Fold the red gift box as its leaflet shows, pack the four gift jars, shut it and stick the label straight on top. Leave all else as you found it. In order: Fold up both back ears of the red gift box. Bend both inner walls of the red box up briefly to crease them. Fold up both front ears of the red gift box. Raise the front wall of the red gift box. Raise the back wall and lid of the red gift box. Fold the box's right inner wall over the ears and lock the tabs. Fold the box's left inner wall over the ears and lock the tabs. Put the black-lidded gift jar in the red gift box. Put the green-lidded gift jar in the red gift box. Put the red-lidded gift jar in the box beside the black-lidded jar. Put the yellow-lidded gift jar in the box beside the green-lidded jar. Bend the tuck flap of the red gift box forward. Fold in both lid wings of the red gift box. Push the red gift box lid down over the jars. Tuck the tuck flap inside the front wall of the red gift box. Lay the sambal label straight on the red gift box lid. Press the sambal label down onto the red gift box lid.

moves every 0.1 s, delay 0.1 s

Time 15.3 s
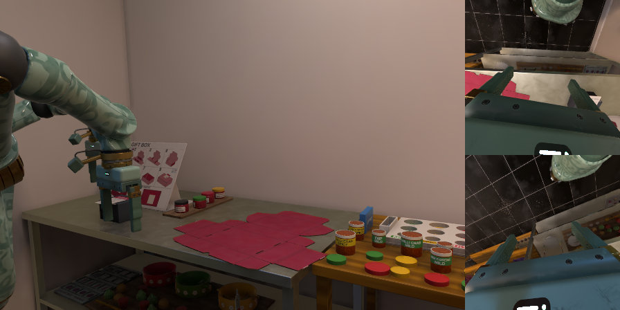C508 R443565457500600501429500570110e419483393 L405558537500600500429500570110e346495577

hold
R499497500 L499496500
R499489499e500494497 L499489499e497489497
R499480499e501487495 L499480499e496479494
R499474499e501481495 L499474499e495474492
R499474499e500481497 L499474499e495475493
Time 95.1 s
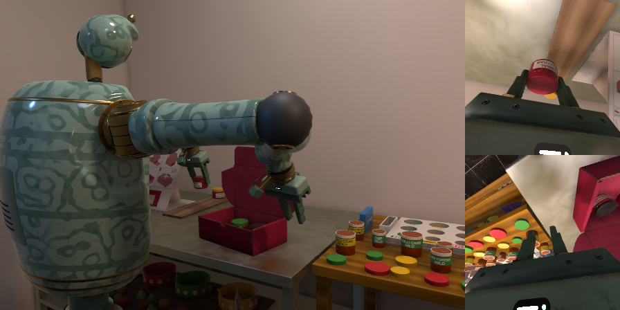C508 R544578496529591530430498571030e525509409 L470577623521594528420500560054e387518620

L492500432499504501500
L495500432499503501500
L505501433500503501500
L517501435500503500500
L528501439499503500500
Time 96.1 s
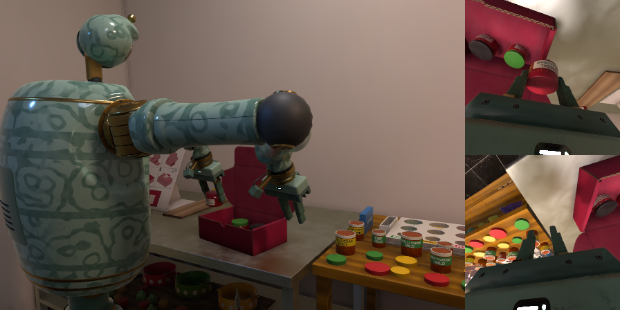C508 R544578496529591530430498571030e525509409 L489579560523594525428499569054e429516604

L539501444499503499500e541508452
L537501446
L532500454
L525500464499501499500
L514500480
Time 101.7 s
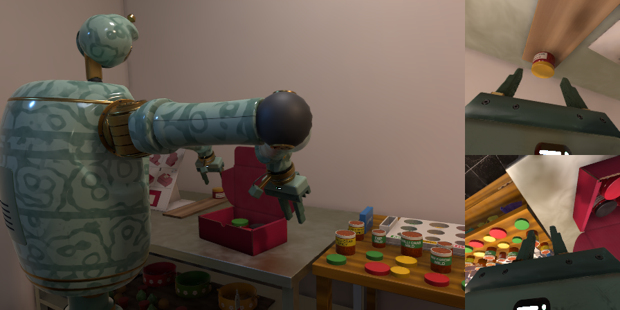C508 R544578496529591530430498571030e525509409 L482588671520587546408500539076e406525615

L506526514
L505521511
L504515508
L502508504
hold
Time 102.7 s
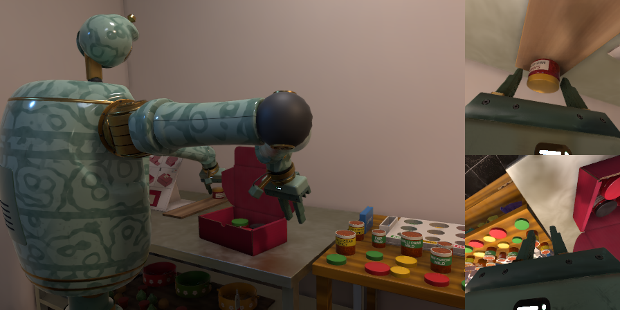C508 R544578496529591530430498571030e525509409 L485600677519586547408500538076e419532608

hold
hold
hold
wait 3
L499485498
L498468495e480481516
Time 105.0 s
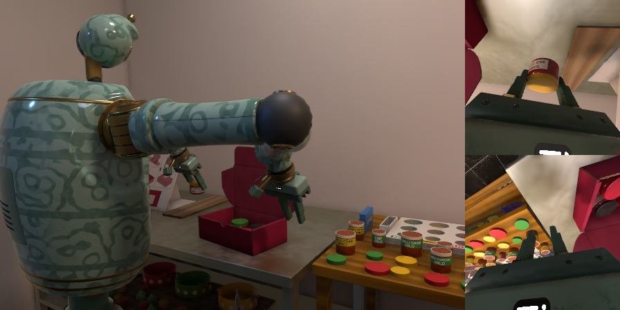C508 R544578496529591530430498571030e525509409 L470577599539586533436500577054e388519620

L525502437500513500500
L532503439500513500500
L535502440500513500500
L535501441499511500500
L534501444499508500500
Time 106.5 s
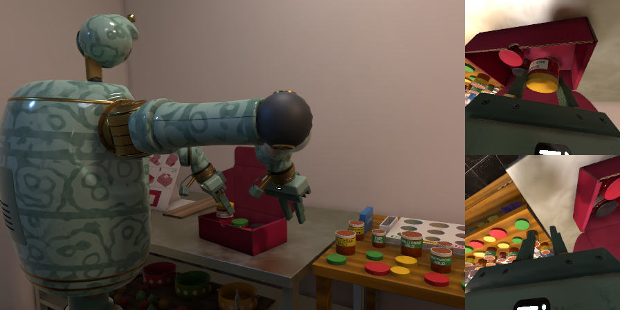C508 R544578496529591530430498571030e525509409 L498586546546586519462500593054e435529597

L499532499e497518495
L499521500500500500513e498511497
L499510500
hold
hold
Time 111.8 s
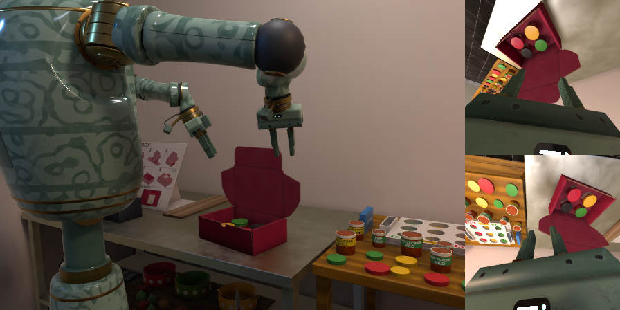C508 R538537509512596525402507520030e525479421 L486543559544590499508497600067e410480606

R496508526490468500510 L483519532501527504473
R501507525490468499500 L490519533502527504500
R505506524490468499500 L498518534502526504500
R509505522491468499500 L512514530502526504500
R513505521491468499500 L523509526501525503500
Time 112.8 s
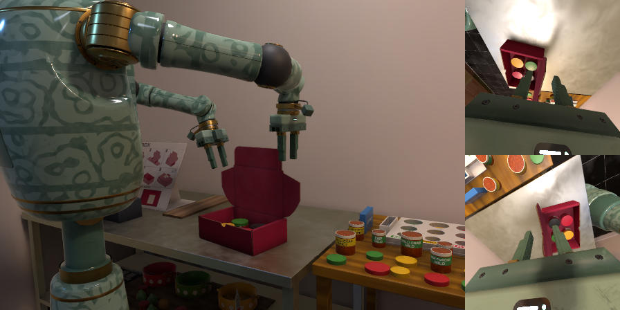C508 R544543531499600499428499430040e525482461 L490556584523594475572501570040e408484606

hold
hold
R490500513499500500500
R480500524499500501490
R477499525
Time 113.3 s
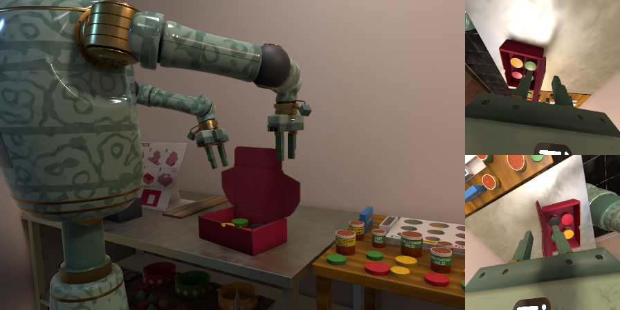C508 R541543534499600499428499430040e524482462 L491555584524594475572500570040e408484606

R483499518500500500482
R491500509
R497500502500500500488
R499499499501500499500
R499499498504500496500
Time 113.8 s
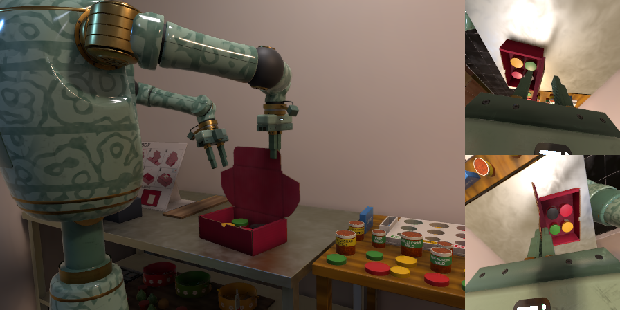C508 R535543540499600499428499430003e522482469 L490555584524594475572500570040e408484606

R497500496510501489500
R494501493517501481500 L499499499
R492502490522501475500
R492504490525501472500
R493506492527500472500
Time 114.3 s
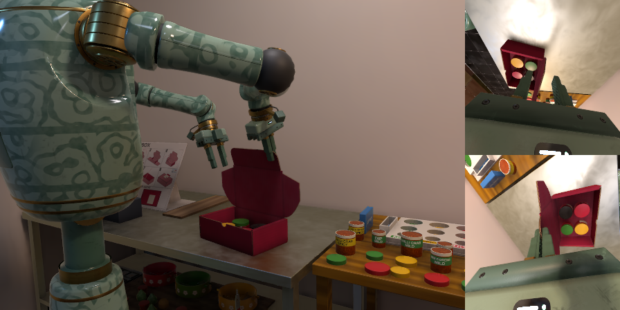C508 R533544537527593525433537435003e525486454 L490555584524594475572500570040e408484607

R494507494527500472500
R495507495526500473500
R496508496524500475500
R498507497521500478500e484528485
R499506498517501482500e486522492
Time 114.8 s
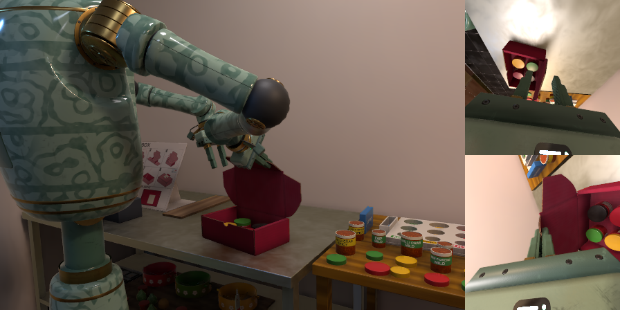C508 R530547534562551560464586464003e520502435 L490555584524594475572500570040e408484607

R500503499510501489500
R500500500503500497538
R503495502490500510500e505492503
R504492503480500522500e513480509
R504491504475500527500e518471518
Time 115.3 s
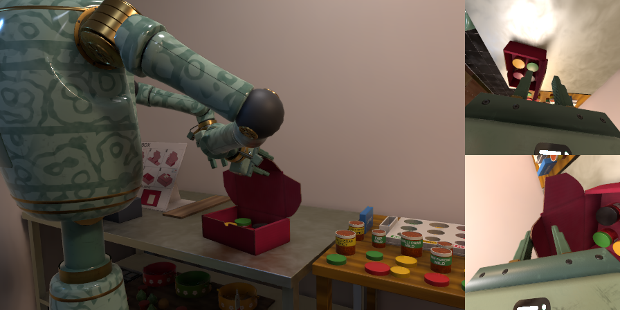C508 R530547534564547561466588467041e517506433 L490555584524594475572500570040e408484606

R505492503475499527500e518468524
R513493494478499524500
R522494482483499519500
R526500477489498520500
R526507479493497525500
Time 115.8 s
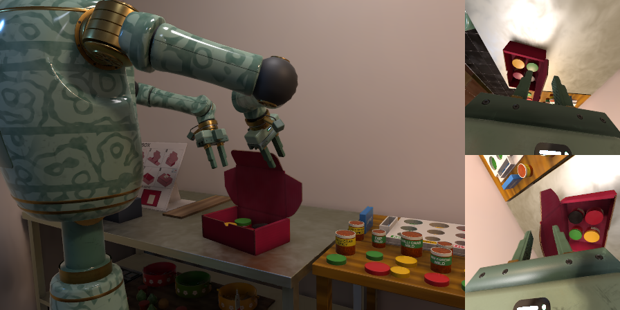C508 R538544531536587535438550439041e525491440 L490555584524594475572500570040e408484607

R524513484495496529500
R522516488496496529500
R518519491496496528500
R515520492497496526500
R509513495498497517500
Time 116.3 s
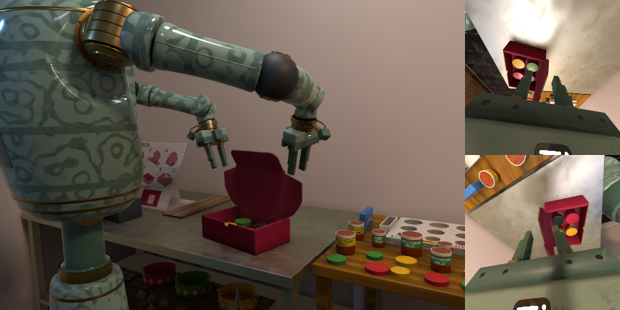C508 R549552524487596526427508432041e525489443 L490555584524594476572500570040e408484607

hold
R500500499
hold
hold
hold
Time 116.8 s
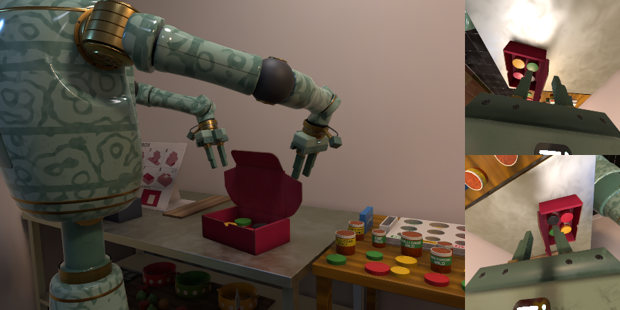C508 R551555523477594524428500430041e524491449 L490555584524594475572500570040e408484607

R501510501501501500496 L506510499500501500496
R500520502501502500476 L512520497500502500476
R499520502 L511520496
R499513502500501500484 L506512497501501499484
R499506502 L501506499
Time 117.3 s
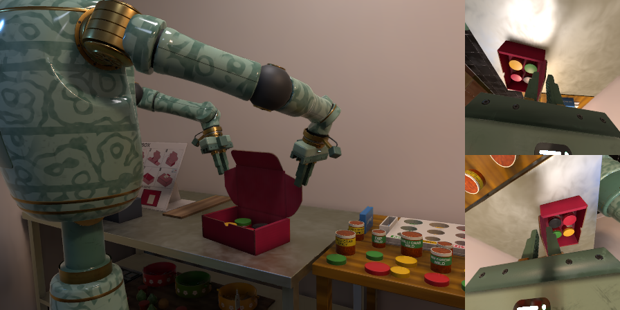C508 R551561523477594525427500432004e523494451 L494562583523594475573500568004e412488603

R497503500500501499500 L498504498500499500500
R496503499500506500500 L498504496499494501500
R494503498499512501500 L496504494499488501500e495495504
R490503495499522501500 L493504490499478501500
R485503494499531501500 L491504486499469501500
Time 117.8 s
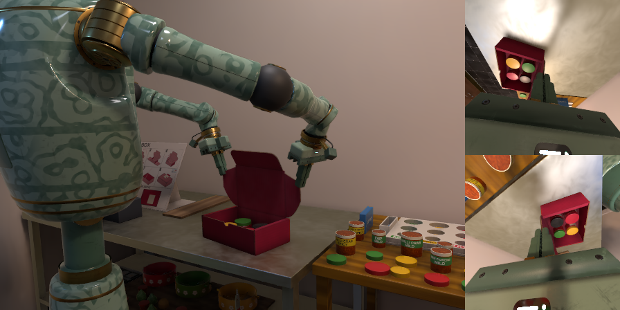C508 R550562523481594528419501441002e523494448 L493562582527594479564499577002e411487604

R482503494500537501500 L491504483499464500500
R480503495501539501500 L492504481499462500500
R480503497501538501500 L493504480499463500500
R480503499501537501500 L495505480499464499500
R481503502501537502500 L498504481498464500500
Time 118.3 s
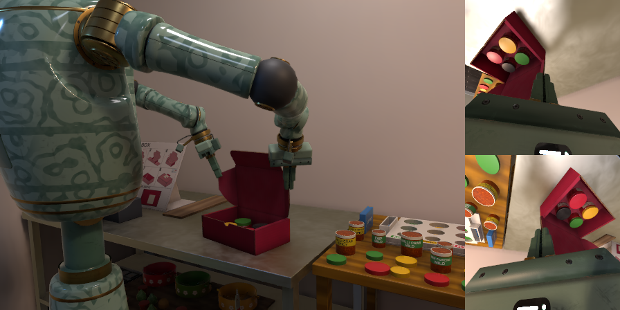C508 R541562520504593536400503502002e523493432 L490562574537593501504497600002e410485605

R482503504502537502500 L500504482498464500500
R484504505503536501500 L502505482498465499500
R485505505504535500500 L502506482499466497500
R486506505505533499500 L502507483500467496500
R487507505506530497500 L501508485501471494500
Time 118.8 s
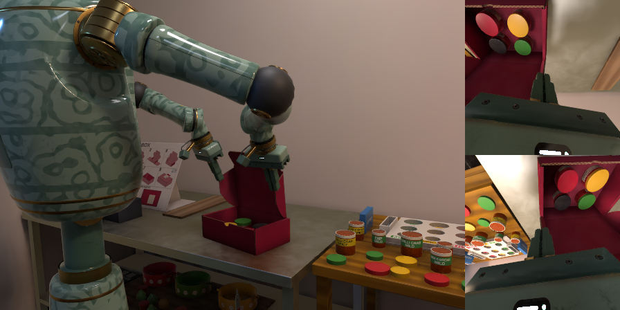C508 R532563522526591532420501560003e522496432 L491563565534591524444499583002e420489598

R489510500509521493500 L496511487505481491500
R490513493513511488500 L491515489510491487500
R490519487517504482500 L486521489515497482500
R489524485520502478500e475528473 L484526489519498478500e487548477
R490528486521502475500e473529480 L485530490521499476500e476561469
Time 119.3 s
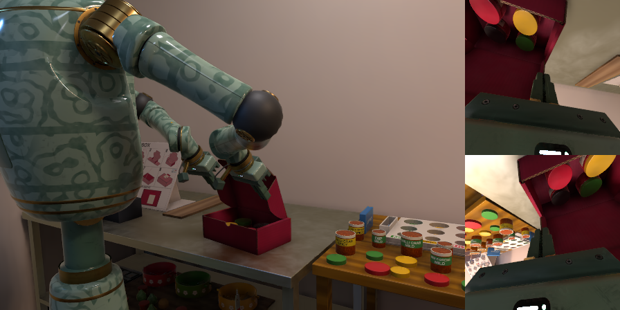C508 R526569519551574544436498577003e516507429 L488569558548574548428502569002e425499589

R491528487521501475500e472530488 L486532492522500476500e470562464
R493520491515500483500 L489523495515500483500e477541473
R497508495507500492500 L493512499e488518488
hold
hold
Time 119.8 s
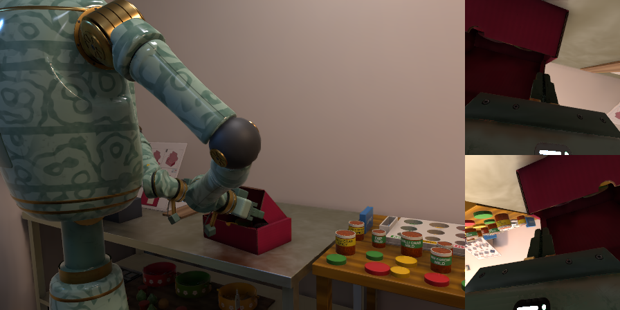C508 R521579516567543561434497575003e505519423 L484579554565543563430503571003e416522575

R506498499500499499517
R510498499499497498500
R510498498498496497500
R504499498497496497500
R502498497497497497500
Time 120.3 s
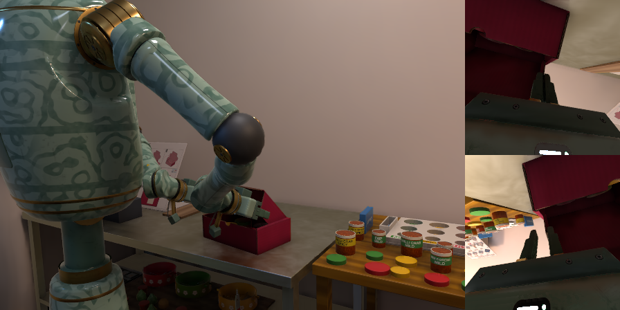C508 R523579515564543563430500571021e507517422 L484579554565543563429503571002e415522575

R499497494498498498500
R493492488
R489488480500501501500
R498486471500502512500 L498502502499499500500
R513487466498502524500e516455467
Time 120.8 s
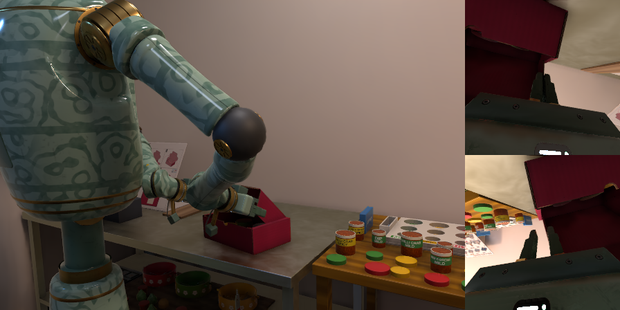C508 R520576510562545564428501569023e507514418 L484579554566543562431504572003e415522575

R529484472494499529500e523441473
R540480481490495528472 L495503514
R499500500500500499500 L499500501500500500500
R489506499505506486500 L497501503
R490501495505507491508
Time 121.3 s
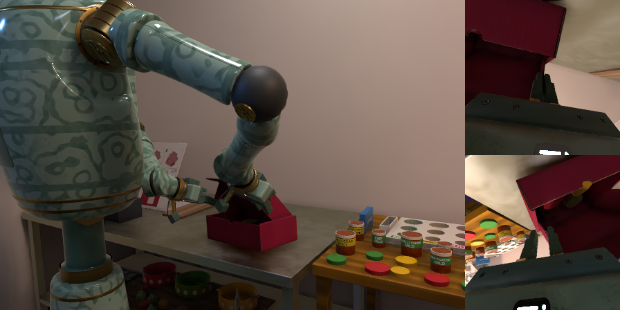C508 R521576507541565564425484564006e515498412 L487578549571543555436507577003e417521575

hold
hold
hold
hold
hold
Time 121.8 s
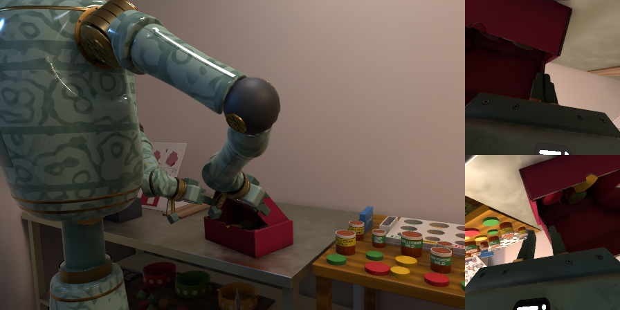C508 R522574506546562564427485567029e512502411 L486578550570543558434506575002e417521575

hold
R500500501500500500500
R497500498500502499503
R489500491500507497500e495508500
R484500483500511496500
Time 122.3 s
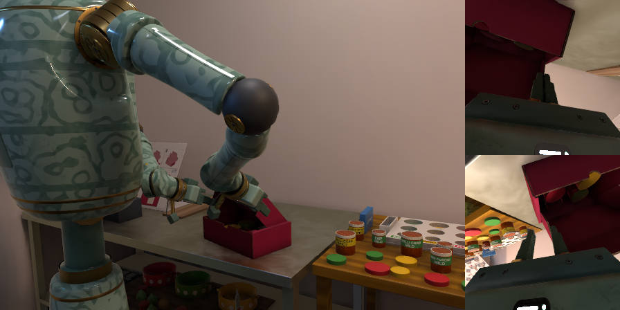C508 R521574505548561563429486569032e512503410 L486578550569543558434506575002e417521575

R490498475501510497500
R503495474501505503468
R521489481496497515500
R531483494492490524500
R527483508494489524500
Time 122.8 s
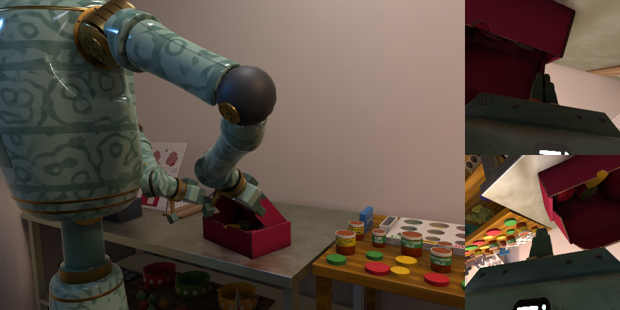C508 R523571494546569557435482574000e510499404 L486578550569543558434506575002e417521575

R519487516497490519500
R514490518498490516500e519475520
R514491518498490516500e522470527
R513493520497491515500
R509496523496491514500
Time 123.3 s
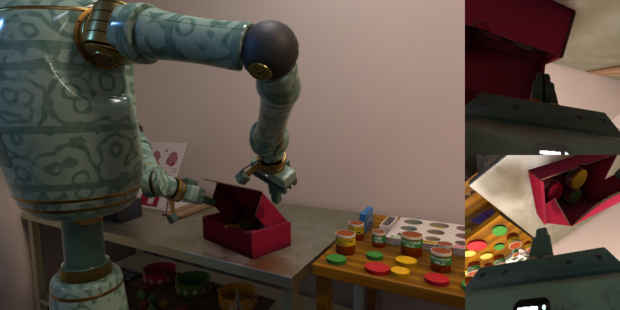C508 R533566502510582556432465564000e520481410 L486578550569543558434506575002e417521575

R505498526496490513500e514494537
R503498528497489512500e508510532
R500499528497488513500e504520530
R494504537496486513500e502527542
R485511548496484514500e500528561
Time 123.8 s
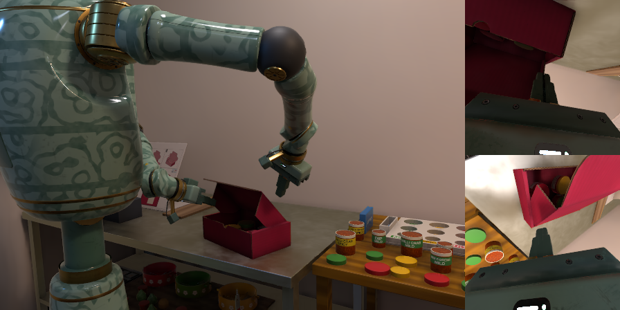C508 R535565516481585549430453554000e526480428 L486578550569543558434506575002e417522575

R474514551497489510500e497523559
R467514546499496504500e495515544
R467512534
R471510525
R480507514500500500500
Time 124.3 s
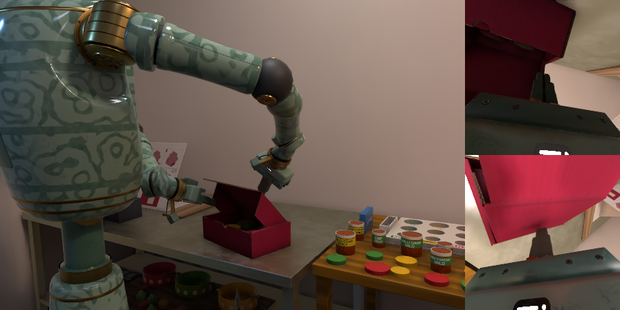C508 R521572538465584542429447546000e524490452 L486578550569543558434506575002e417522575

R489507503
R496504498
hold
hold
hold
L499502502501502501520
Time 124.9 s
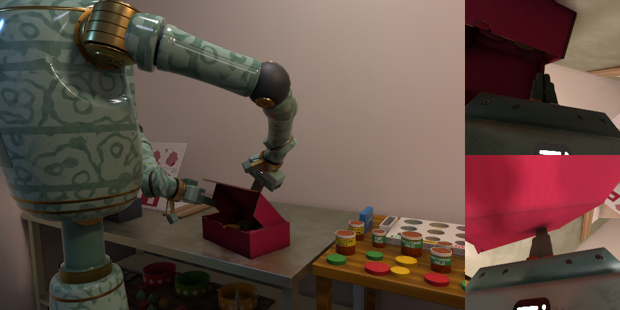C508 R517574540465584543429447546000e523492455 L486578550569543558434506575002e416522575

L498505504503504502500
L497505503504505503500e495499505
L497501502504505503500e493501505
L494498498503504502500
L491495495502503501500e490505503
